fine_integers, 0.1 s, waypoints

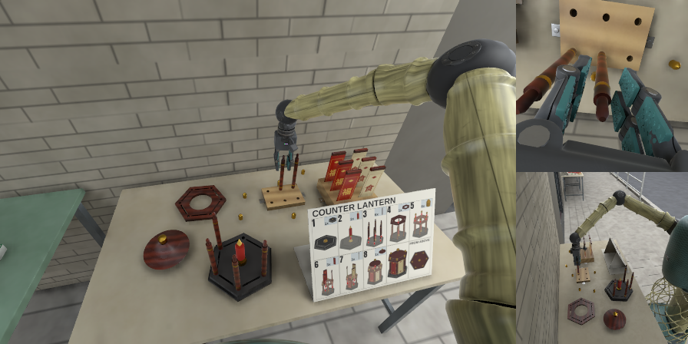R 873 -148 171, 0 0 -100, 2 100 0, 36. Base. Head -3 40. Camera 135 -5 758, 76 -4 -65, -5 -100 0
87340,-14773,17118,-301,-31380,-66,3578,0,0,0,-525,7035

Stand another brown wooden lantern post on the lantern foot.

87366,-14811,16780,-101,-31456,-108,3577,22,3,-6,-459,7047
